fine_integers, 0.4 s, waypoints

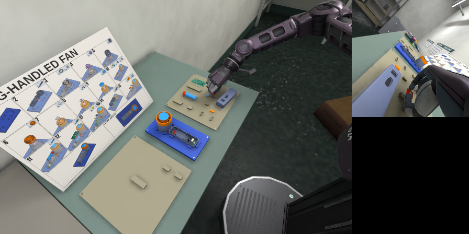R 479 -209 17, 25 21 -94, 29 91 28, 4, tips 15 27 90, 15 50 92, 6 37 56, -8 34 50, -18 34 45. Base. Camera 383 332 561, 27 -55 -79, -91 -42 -2
47945,-20887,1673,4860,28577,3709,395,1470,2678,9013,1504,4971,9212,570,3695,5564,-791,3446,4986,-1779,3370,4535,0,0,0

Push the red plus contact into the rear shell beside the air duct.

48044,-20873,973,2849,28704,2532,0,1469,2936,8942,1604,4467,8911,566,3693,5589,-891,3546,4886,-1779,3470,4435,-1,-2,0
